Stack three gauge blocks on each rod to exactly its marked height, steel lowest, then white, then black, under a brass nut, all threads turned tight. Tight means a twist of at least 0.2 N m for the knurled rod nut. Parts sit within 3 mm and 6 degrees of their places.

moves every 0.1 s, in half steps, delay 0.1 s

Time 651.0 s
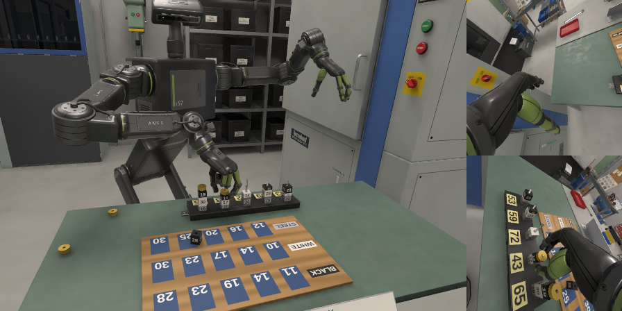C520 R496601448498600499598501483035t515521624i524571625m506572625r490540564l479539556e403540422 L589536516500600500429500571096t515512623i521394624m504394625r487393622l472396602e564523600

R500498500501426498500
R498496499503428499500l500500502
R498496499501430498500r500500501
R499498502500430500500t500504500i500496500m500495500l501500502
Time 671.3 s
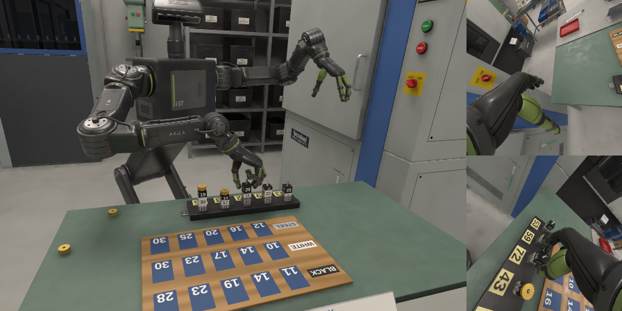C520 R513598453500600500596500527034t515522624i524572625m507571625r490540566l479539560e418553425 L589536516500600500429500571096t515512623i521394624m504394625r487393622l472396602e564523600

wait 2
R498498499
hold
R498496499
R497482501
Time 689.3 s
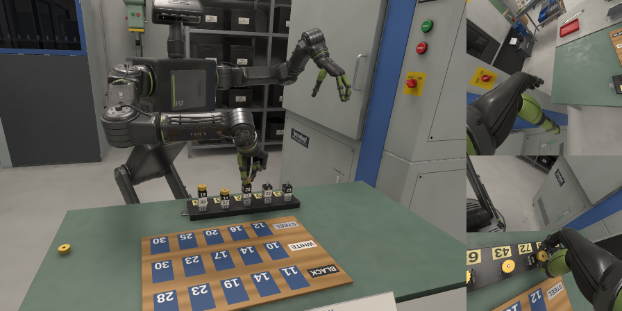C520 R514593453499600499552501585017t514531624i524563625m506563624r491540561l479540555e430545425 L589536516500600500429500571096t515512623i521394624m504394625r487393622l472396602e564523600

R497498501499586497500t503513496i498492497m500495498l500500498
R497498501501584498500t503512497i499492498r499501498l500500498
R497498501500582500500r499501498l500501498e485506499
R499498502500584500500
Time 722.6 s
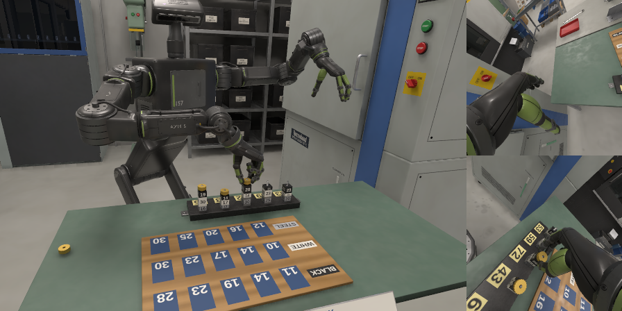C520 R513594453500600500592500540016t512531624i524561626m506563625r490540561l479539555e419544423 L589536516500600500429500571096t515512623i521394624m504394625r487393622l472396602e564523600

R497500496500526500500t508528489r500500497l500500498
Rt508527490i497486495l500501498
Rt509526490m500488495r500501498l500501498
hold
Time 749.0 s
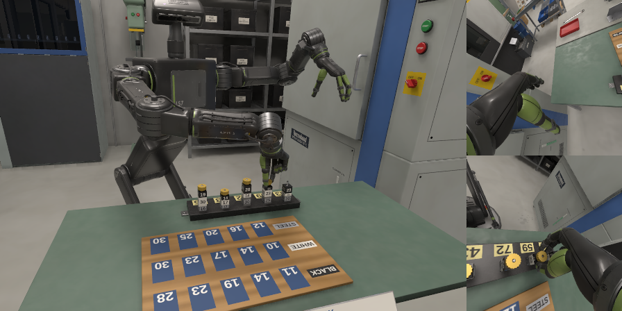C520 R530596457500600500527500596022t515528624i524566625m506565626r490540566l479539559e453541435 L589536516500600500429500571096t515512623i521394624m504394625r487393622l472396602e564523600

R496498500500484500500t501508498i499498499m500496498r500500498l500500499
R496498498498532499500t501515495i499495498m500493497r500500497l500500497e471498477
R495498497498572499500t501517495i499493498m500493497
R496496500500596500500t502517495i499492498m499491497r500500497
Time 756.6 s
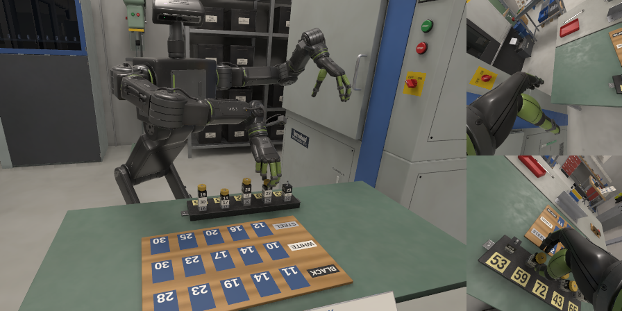C520 R531596457500600500546500411035t516521624i523571625m506572625r490541559l478540554e456536436 L589536516500600500429500571096t515512623i521394624m504394625r487393622l472396602e564523600

R497500501500390500500r500501503l500500502
R497498501500396500500r500500502
R498498499500410500500m501500500r500500502l500500502e458482482
R498498499502422501500r500500502
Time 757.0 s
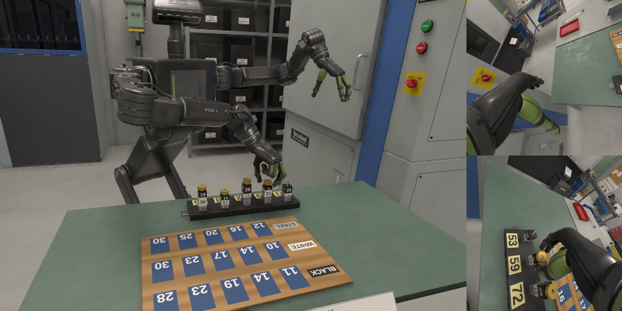C520 R530596457499600499596500472035t516521624i523572626m506572625r490540564l478540558e441532427 L589536516500600500429500571096t515512623i521394624m504394625r487393622l472396602e564523600

R498498499502430501500
R496498498500432500500l501499501
R498496499501434498500
R498496499501434498500t499504500i500494499m500496500
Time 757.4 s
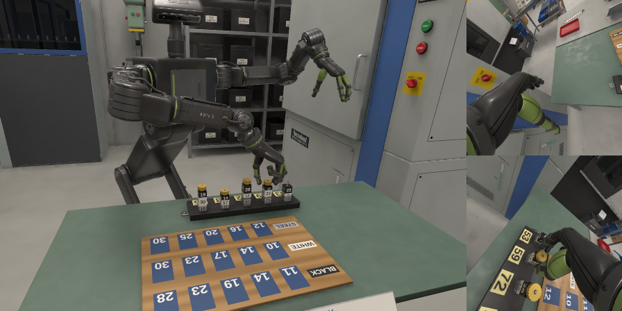C520 R530596457499600499596501527035t516521624i523572626m507572625r490540566l478540559e438530426 L589537516500600500429500571096t515512623i521394624m504394625r487393622l472396602e564523601

R497498501500426500500t499505500e524556514
R497498501500418500500i500494500m500495500
R497500501502410501500t500504500i500496500m500495500
R498496499501400498500t500504500i500501500m500495500
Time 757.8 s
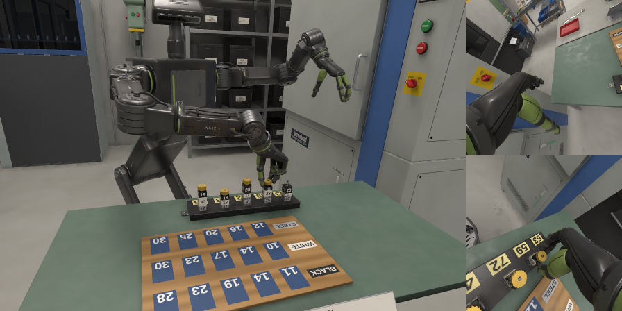C520 R530596457499600499569501573027t515525624i523567625m507568625r490540566l479539560e442539428 L589537516500600500429500571096t515512623i521394624m504394625r487393622l472396602e564523600

R497498501501400498500t500504500e591498556
R496498500500420500500t500501500i500498500m499500500
R496498500498454499500t501505499i500495500m500498499r500500499l500500499
R496498500498502499500t501511497i499492499m500495498r500500497l500500497
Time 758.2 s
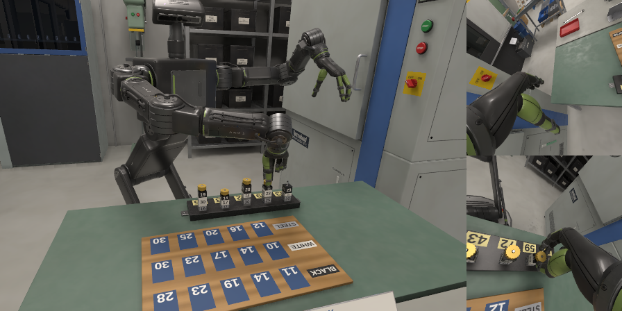C520 R531596457500600501503499600022t515528624i524566625m506565625r490540566l479539560e461540440 L590537516500600500429500571096t515512623i521394624m504394625r487393622l472396602e564523600

R496498498497550501500t501509497i499495498m500496498l501500497
R495498497499584502500i499496499r500500497e423500449
R496498498500600500500t501508498r500500497l501501497
R498496499501596498500t502510497i499494498m500495498e425472457
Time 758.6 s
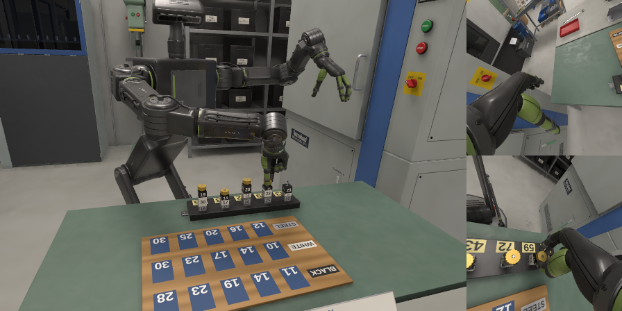C520 R530596457499600499543501590019t515530623i524565625m506564625r491540562l479539557e447540431 L589536516500600500429500571096t515512623i521394624m504394625r487393622l472396602e564523600

R498498499499588497500t502513496i499492497m500493497r500500497e444452468
R498498499498578499500t502515495i499491497m500492497r499500497l500500498
R498496499501568498500t502516495l500500498e483448489
R498496499501562498500t502513496i499493498m499494498r500501497l500500498
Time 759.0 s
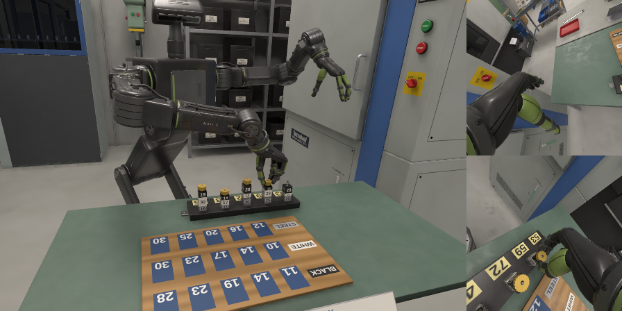C520 R530596457499600499585501553018t515530623i524564625m507564624r490540560l479540554e439533426 L589536516500600500429500571096t515512623i521394624m504394625r487393622l472396602e564523600

R498496499501560498500t501510498i499494499m499496499r500501498l500501498
R498498499500560500500
R498498499500564500500r499501499
R498498499501566498500t501511497i499493498m500494499l500501499e519502507
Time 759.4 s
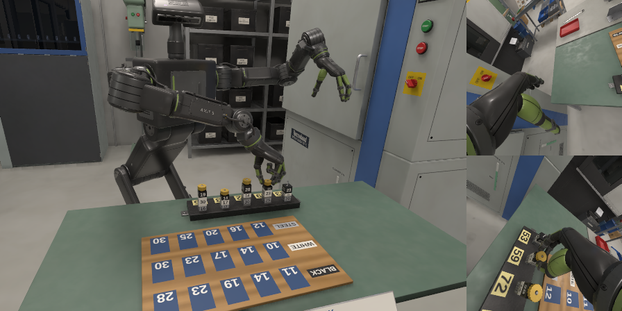C520 R530596457499600500599501511018t515530624i524564625m506563624r490541557l479541551e439524426 L589536516500600500429500571096t515512623i521394624m504394625r487393622l472396602e564524600

R500498500501574498500t501510497m500495499r500502499
R500498500501590498500t501509498i499494499m500496499
R500498500501604498500t501509498i499495499e566512534
R500496500500610500500
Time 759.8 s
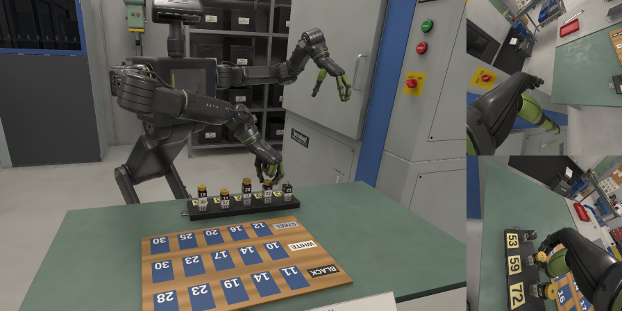C520 R530596457500600501590501456018t515529624i524563625m506562625r490543556l478542551e445526428 L589536516500600500429500571096t515512623i521394624m504394625r487393622l472396602e564523601

R500496500500610500500
R500498500500610500500i499497499m500498499e578522558
R497498501500604500500t502506499i499498500m500499500
R497496501499582502500t501501500i500501500m500499500
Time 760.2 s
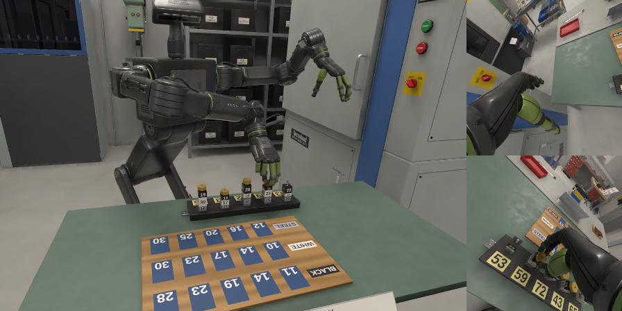C520 R530596457500600500529500404019t514528624i524562625m506562625r490543556l478542551e461530439 L589536516500600500429500571096t515512623i521394624m504394625r487393622l472396602e564523600

R497498501499546502500t501498500i500502500m500501500
R497498501500496500500t501496500i500504500m500503500
R497498501502452501500t501493500i500509500m500508500r500499501l500499501
R496498498502418501500t501495500m500508500r500499502l501497503e451472454
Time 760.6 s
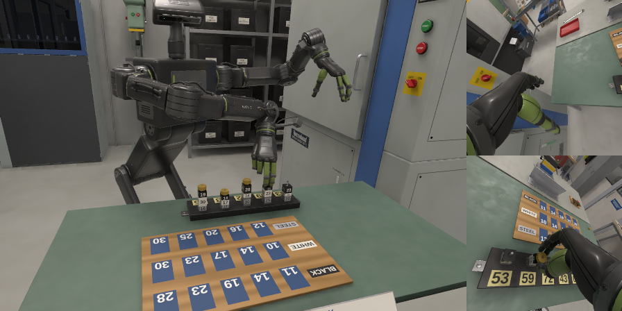C520 R531596457500600499501499400025t514525624i524565626m506565625r490543556l478542551e465532442 L589537516500600500429500571096t515512623i521394624m504394625r487393622l472396602e564523600

R496498498500398500500r500498506l500499504
R496498500500390500500m500502500r500499504l500499503e423476443
R497498501500388500500r500497504l500500506
R498498499500388500500r500498503e425482459
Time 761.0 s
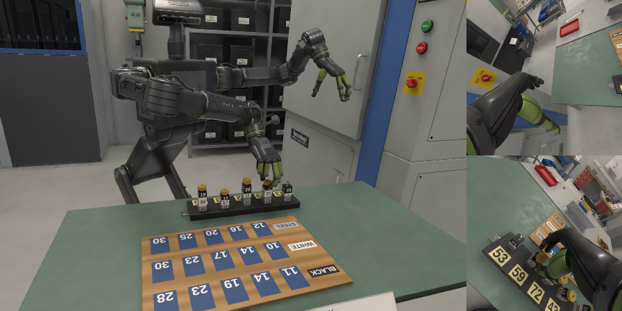C520 R530596457499600500570500428036t515521624i524572626m506572625r490541561l478540554e450527431 L589536516500600500429500571096t515512623i521394624m504394625r487393622l472396602e564523600

R498500499500396500500r500499503
R498496499500414500500t500501500r500500502e465474485
R497498501500430500500
R498496499503436499500r500501502
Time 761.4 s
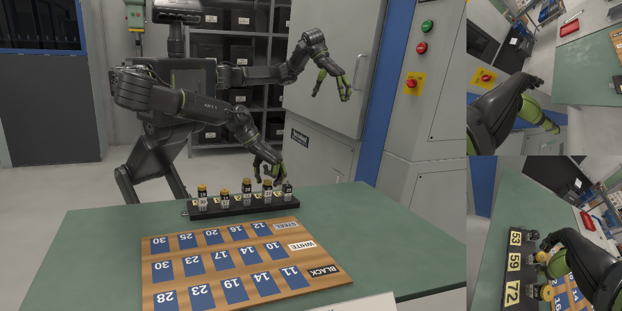C520 R530596457499600499599501485036t515521624i524572626m506572625r490539564l478539559e442523427 L589536516500600500429500571096t515512623i521394624m504394625r487393622l472396602e564523601

R496498498503440499500
R498496499501442498500
R498498499500442500500
R498498499500442500500t500505500i500495500m500495500e502568501
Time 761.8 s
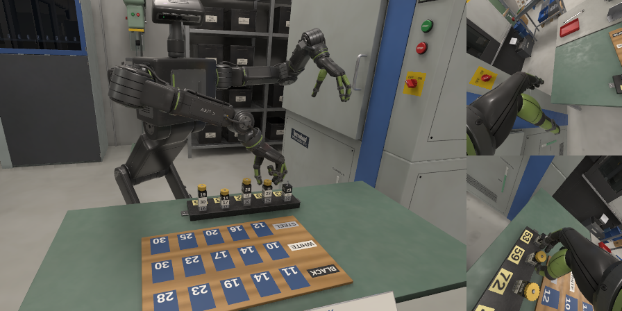C520 R530596457500600500595500530035t515522624i524572626m506572625r490540566l478539559e439523426 L589536516500600500429500571096t515512623i521394624m504394625r487393622l472396602e564523601

R497498501500432500500i500494500e513590509
R496498500500420500500t500505500m500495500e531590522
R496498500501410498500t500505500i500494500m500495500
R496500500500400500500t500502500i500498500m500498500
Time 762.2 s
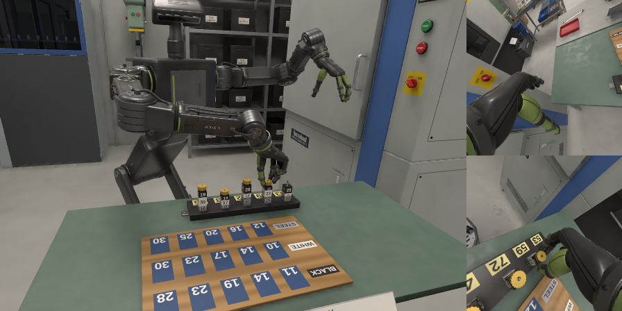C520 R530596457499600500569501573025t515527624i524567626m506567625r490540566l478539559e442539428 L589536516500600500429500571096t515512623i521394624m504394625r487393622l472396602e564523600

R497498501498400499500t500504499i499497499m500498499
R497498501500418500500t501509497i499494498m500496498r500500498l501500498
R496498500500446500500t501514495i499493497m500494497r500500497
R496496498498474499500t501517494i499492497m500493497l501500497
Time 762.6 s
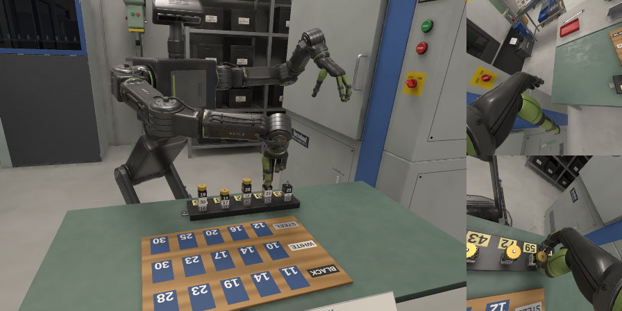C520 R530596457500600501507500600020t516529624i523565625m506565625r490540565l479539559e459542439 L590537516500600500429500571096t515512623i521394624m504394625r487393622l472396602e564523600

R496496498498492499500t500517495i499493498r500500497
Rt500517495i499492498m500493498r500500497l500500498
Rl500500498
R497496501498510499500r500500497l500500498
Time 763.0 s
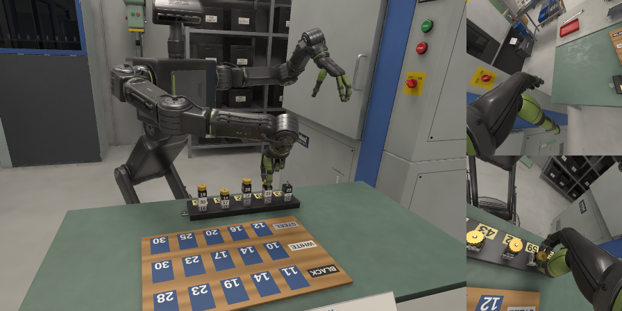C520 R530596457500600501495499600018t516531624i524564625m506564624r491540562l479539556e462541442 L589536516500600500429500571096t515512623i521394624m504394625r487393622l472396602e564523600

R497496501498530499500
R496498500500556500500t499515495i499493498r500501497l500501498e446504460
R498498499500584500500t500514496m500494498l500501498
R498496499500598500500t500513496i499494499
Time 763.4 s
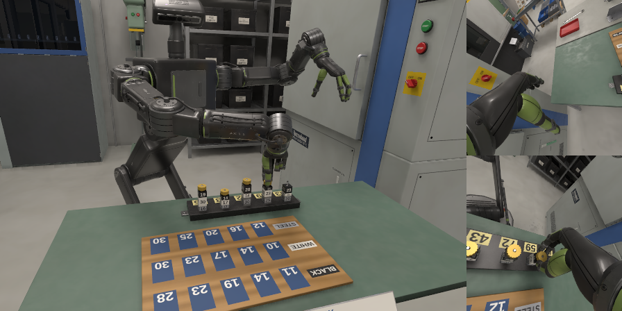C520 R530596457500600500518500598018t515531624i524563625m506564625r491540559l479540553e456542436 L589536516500600500429500571096t515512623i521394624m504394625r487393622l472396602e564523600

R497496501501596498500r499501499l500501499e427482458
R498498499500588500500t500512497m500494498r499501499l500501499
R498498499500580500500
R498498499501572498500t500511497i499495498m500495498r500501499e478462487
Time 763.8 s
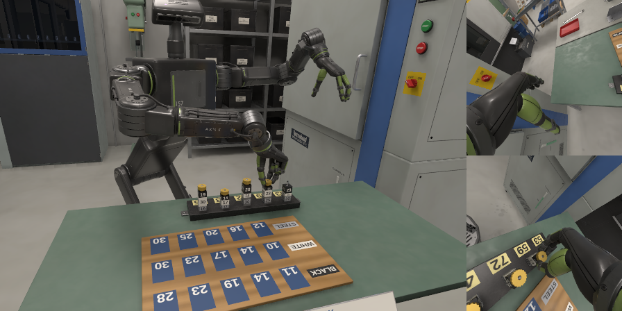C520 R530596457499600499577501564018t515530624i524564625m506564625r490541557l478541552e440539427 L589536516500600500429500571096t515512623i521394624m504394625r487393622l472396602e564523600

R499498497501568498500t500510497r500502499e490456493
R499498497500566500500t500509497i499496499m500496498
R498498499500568500500t500510497
R498498499500572500500t500511497
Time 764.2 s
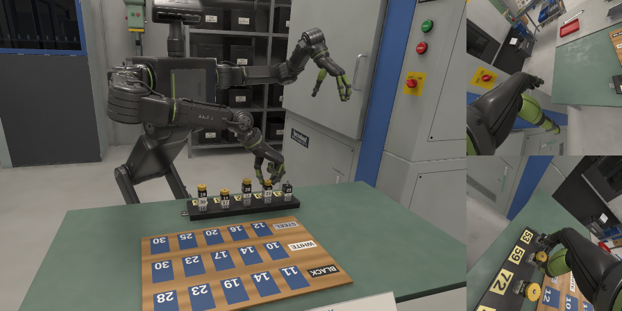C520 R530596457500600500598500518019t515530624i524564625m506564625r490543556l478542551e437531425 L589536516500600500429500571096t515512623i521394624m504394625r487393622l472396602e564522601

R501498498501576498500t500512496i498494498m500494498e526510511
R501498498499588497500
R499496497498602499500t501514496i499494498m500493498e562512528
R499496497500610500500t501515496i499493498
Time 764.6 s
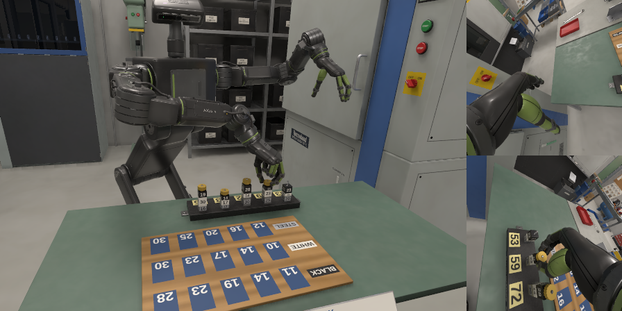C520 R530596458500600500592500461019t515530624i524563625m506564625r490543556l478542551e442533428 L589536516500600500429500571096t515512623i521394624m504394625r487393622l472396602e564523600

R499496497500612500500t501517495
R499496497500610500500t501517495e582522560
R498496499500606500500t501512497i499496499m500496499e576518564
R498496499500588500500t501504499i500499500m500499500e560506554
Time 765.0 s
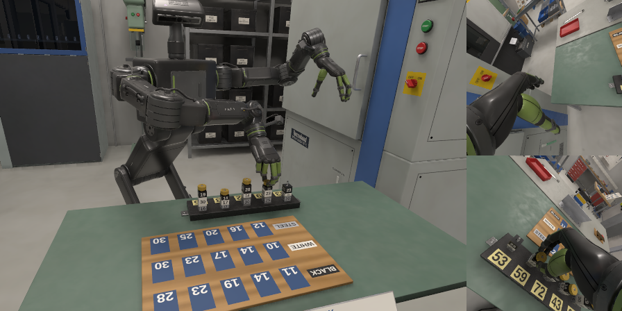C520 R530596458500600500534500406018t515529624i524562625m507563625r490543556l478542551e459538438 L589536516500600500429500571096t515512623i521394624m504394625r487393622l472396602e564523600

R497498501500560500500t500499500i500501500m500501500
R496496500500512500500t501497500i500504500m500503500
R496498500500464500500t501495500i500506500m500505500
R496498498500424500500t501493500i500508500m500507500r500498504l500499501e457476457
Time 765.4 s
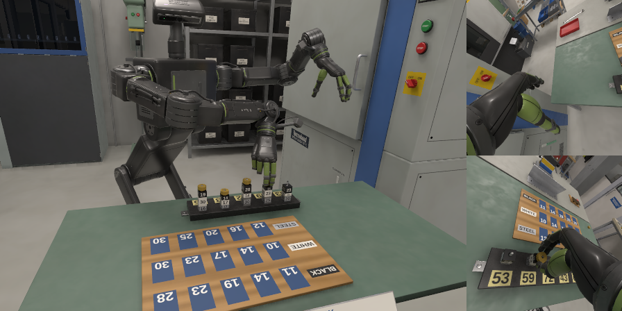C520 R531596457500600500497500400024t515527624i524565625m507566625r490543556l478542551e465538443 L589537516500600500429500571096t515512623i521394624m504394625r487393622l472396602e564523600

R498498499500400500500t500495500m500505500r500499503l500498505
R497498501500392500500t500498500r500498507l500499504
R497500501499390502500r500500504l500499503e424480450
R497498501499388502500r500500504l501500502
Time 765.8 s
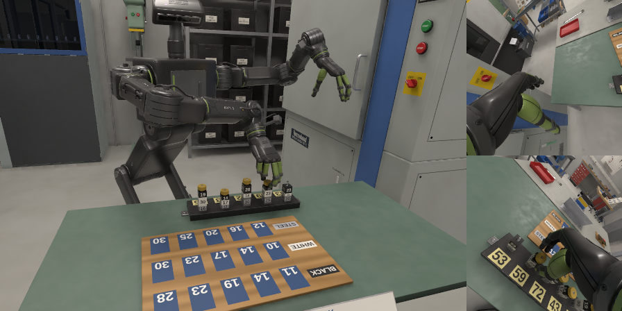C520 R530596457500600500557500418035t515521624i524572625m507571625r490542560l478540555e454534434 L589536516500600500429500571096t515512623i521394624m504394625r487393622l472396602e564523600

R497498501502390501500r500500502e429478463
R496500500503406499500r500500502l500500502
R496496498503420499500r500500502l500500502
R498494499500426500500r500500502e486480493
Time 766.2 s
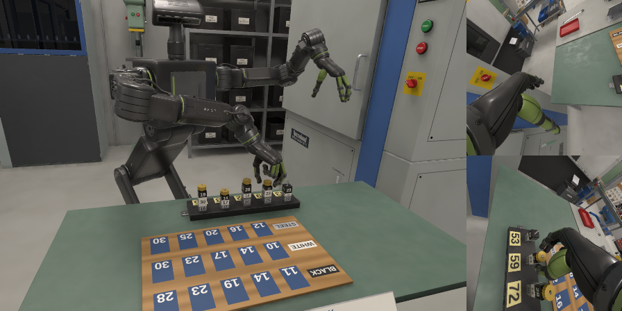C520 R530597457499600500598501482035t515522624i524572625m507571625r490541564l479540557e440530426 L589537516500600500429499571096t515512623i521394624m504394625r487393622l472396602e564524600

R498498499500432500500r500499501
R500498500501436498500r500499501l501500501
R498500499501436498500
R498496499500432500500t500505500i500491500m500495500l500499501e515560510
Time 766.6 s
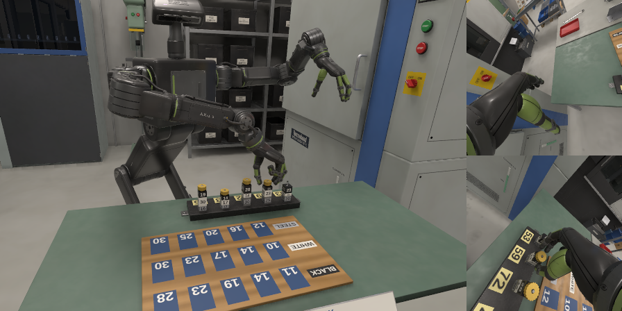C520 R530596457499600499595501533035t515522624i524572625m507571625r490541566l478540559e438529426 L589537516500600500429500571096t515512623i521394624m504394625r487393622l472396602e564523600

R496496500500422500500e524576519
R496500500502414501500i499496500m500495500
R497500501500406500500t500504500i499499500m500495500
R497498501499396497500i499500500
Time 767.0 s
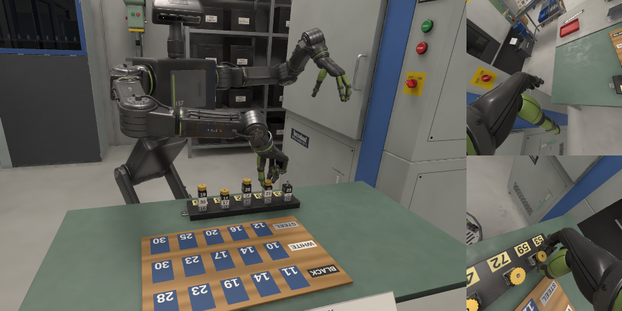C520 R530596457499600500563500578025t515526624i524566625m507567625r490540566l478539559e444541429 L589536516500600500429500571096t515512623i521394624m504394625r487393622l472396602e564523600

R497498501501408498500t500504500
R496498500500432500500t500501500i500499500
R496496498500478500500t500508498i500496499m500496498r500500498l501501499
R496496498497528501500t501515496i499492498m499493497r500500497l501501497e476498481
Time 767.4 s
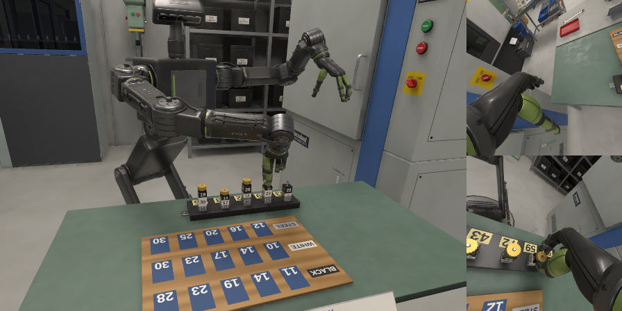C520 R530596457500600501502499600022t516528625i523566625m507564626r490540566l478539560e460542440 L590537516500600500429500571096t515512623i521394624m504394625r487393622l472396602e564523600

R495498497497570501500t501517494i499492497m499492496
R495498497498596499500t502517495i499491498m499491497r500500497e412500443
R496498498501600498500t502515496i499492498r500500497l500500498e417486451
R496498498501592498500i499491498l500500498e438466463
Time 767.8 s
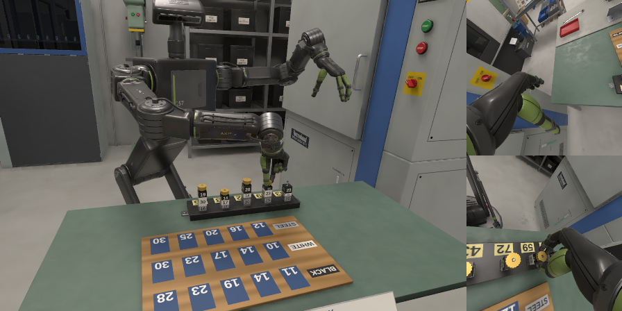C520 R530596457500600499544501590018t514530624i524564625m506564625r490540563l479540557e449542432 L589536516500600500429500571096t515512623i521394624m504394625r487393622l472396602e564523600

R498498499500584500500r500500497l500501498
R497498501500576500500t503513496i499492497m500493497r500500497l501501498
R497498501499570497500t503511497i499494498m500494498l500501498e487460491
R497498501499566497500t503509498m500496499r500501497l500501498
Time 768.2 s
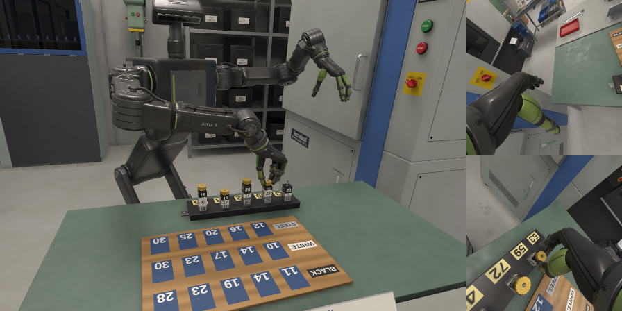C520 R530596457499600500591501541018t514530624i524564625m506562625r490540559l479541554e438532426 L589536516500600500429500571096t515512623i521394624m504394625r487393622l472396602e564523600

R497498501501566498500l500500498
R497498501503568499500i498495499l500501498
R497498501500570500500t502509498r499501499e522500509
R500498500500580500500
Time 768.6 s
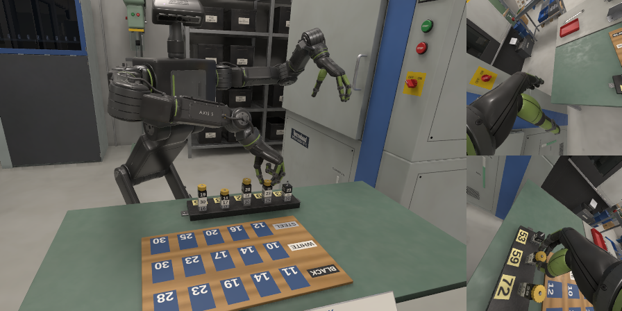C520 R530596457500600500600500493019t515530624i524564625m506563625r490541557l478541551e439530426 L589536516500600500429500571096t515512623i521394624m504394625r487393622l472396602e564523600

R500498500501594498500t502508498r499502499
R500498500501604498500t501508498m501497499
R500496500501608498500t501507498i500496499m501498499e580516546
R499498502500610500500i500497499
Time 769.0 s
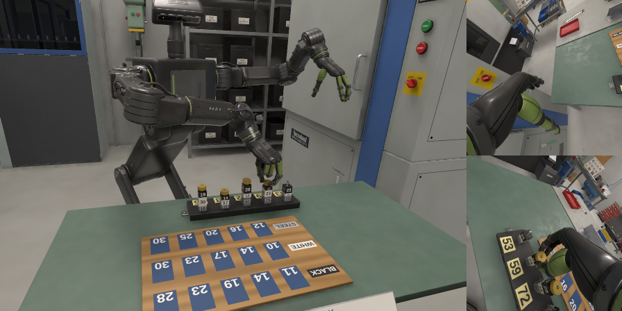C520 R530596457500600500578500437019t515528624i523563625m506562625r490543556l478542551e448533430 L589536516500600500429500571096t515512623i521394624m504394625r487393622l472396602e564523600

R499498502500612500500r500500501e583520563
R499498502500602500500t502504499i500499500m500499499
R499496502499580502500t501500500i500501500m500499500r500500499e555506551
R497498501501542503500t500498500i500503500m500501500r500500499e532488529
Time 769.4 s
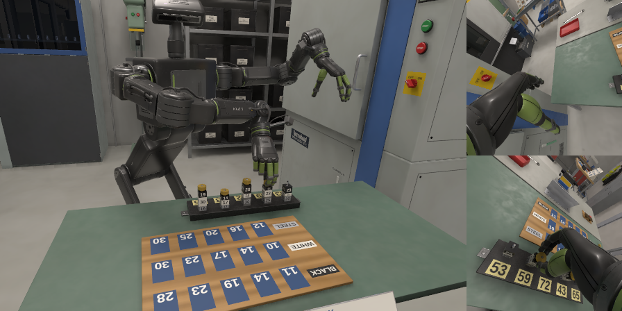C520 R531596457501600500509500400020t514528624i524563625m507563626r490543557l478542551e464537442 L589537516500600500429500571096t515512623i521394624m504394625r487393622l472396602e564523600

R497498501502492501500t500495500i500505500m500503500
R496498500500446500500t500492500i500508500m500508499r500499502l500499501
R496498498500414500500t501495500m499509499r500499504l500498504
R496498498500396500500m499506499l501497504
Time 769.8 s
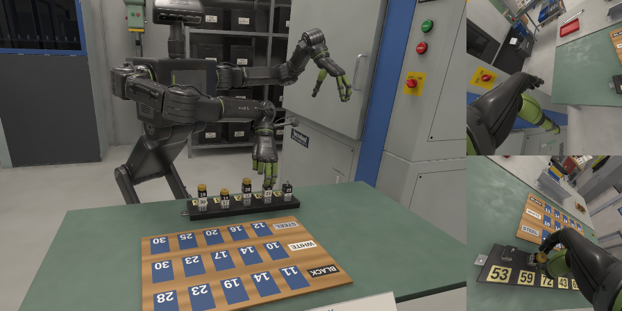C520 R531596457500600500509500400028t514524624i524568625m507567626r490542556l478542551e464535442 L589537516500600500429500571096t515512623i521394624m504394625r487393622l472396602e564523600

R496498498500390500500t501500500m500501500r500499506l501499505
R498498499500390500500e420482450
R497498501500390500500r500500503l500500503
R497498501500396500500r500500502e439480470
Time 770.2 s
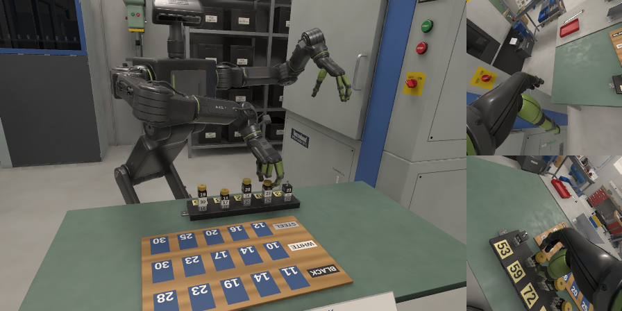C520 R530596457499600500578500438036t515521624i524572625m506572625r490541563l479540556e448531430 L589536516500600500429500571096t515512623i521394624m504394625r487393622l472396602e564523600

R496498498500412500500r500500502l500500502
R499496497502426501500
R498498499502432501500l501500501
R498496499501434498500r500499501
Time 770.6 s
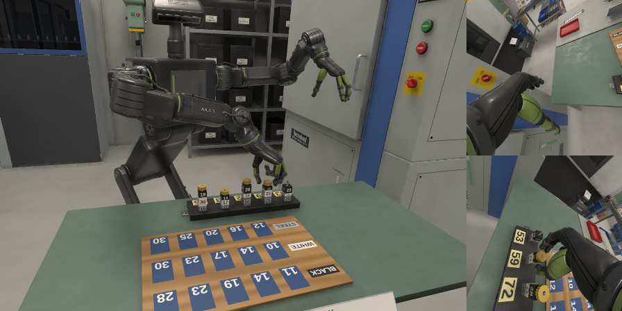C520 R530596457499600499600501501035t515521624i524572625m507572625r490541565l478539559e439527426 L589536516500600500429500571096t515512623i521394624m504394625r487393622l472396602e564523600

R499496497501436498500
R498496499500436500500t500502500i500499500m500498500e509542504
R497498501500428500500t500505500i500491500m500495500e514570512
R496498500501420498500e530578521
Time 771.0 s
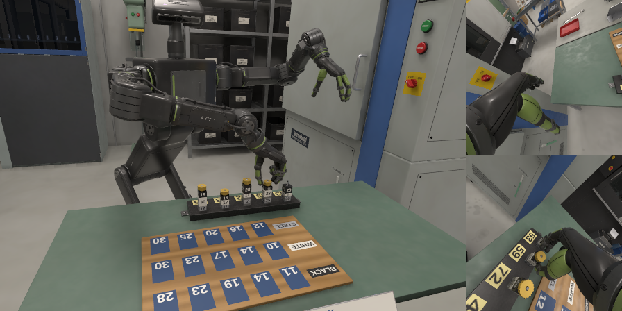C520 R530596457499600499588501547035t515522624i524572625m507572625r490540566l479539559e439531426 L589536516500600500429500571096t515512623i521394624m504394625r487393622l472396602e564523600

R496500500501412498500t500504500i500496500m500495500
R496500500500402500500t500504500i500501500m500495500
R498498499500398500500t500504500
R497498501500414500500t500504500m500501500
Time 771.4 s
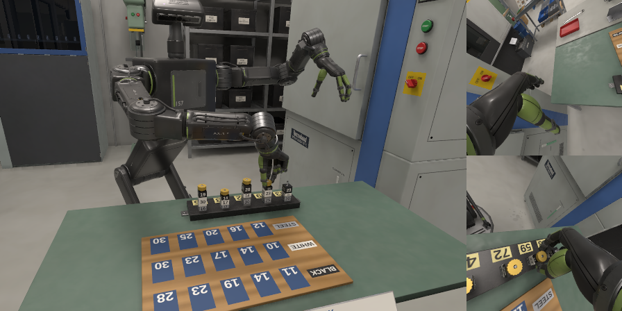C520 R530596457500600500533500595023t515527624i524566625m507565625r490540566l479539559e455543436 L589536516500600500429500571096t515512623i521394624m504394625r487393622l472396602e564523600

R496498500498440499500t500502499i500498499m500499499
R496496500498468499500t501509497i499494499m499495498r500501498l500500498
Rt501517495i499491498m499491497r500500497
Rt501518494i499492498l501500497
